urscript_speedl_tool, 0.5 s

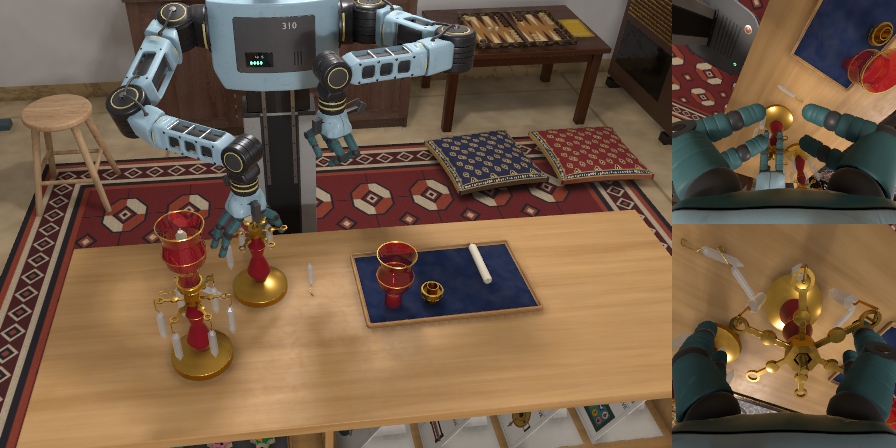R -192 952 1145, -2 100 0, 81 2 59, 112, tips 19 -75 126, 19 75 126, -19 76 125, -19 -75 126. L -4 819 1253, 0 100 0, 61 0 -79, 30, tips 19 23 109, 19 -23 109, -19 -24 109, -19 24 109. Base. Camera 1118, 0 62 78, 100 -1 0

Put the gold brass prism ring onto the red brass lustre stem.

speedl(in_tool([0.000, 0.001, -0.001, 0.00, 0.00, 0.00]), a=5) # right
rq_move(0) # right
set_thumb([0.000, 0.000, 0.000]) # right
set_index([0.000, -0.008, 0.004]) # right
set_middle([0.000, -0.002, 0.001]) # right
set_ring([0.000, 0.000, 0.000]) # right
speedl(in_tool([0.001, 0.000, 0.000, 0.00, 0.00, 0.00]), a=5) # left
rq_move(185) # left
set_thumb([0.000, 0.000, 0.000]) # left
set_index([0.000, 0.000, 0.000]) # left
set_middle([0.000, 0.000, 0.000]) # left
set_ring([0.000, 0.000, 0.000]) # left
set_base([0.000, 0.000, 0.002])
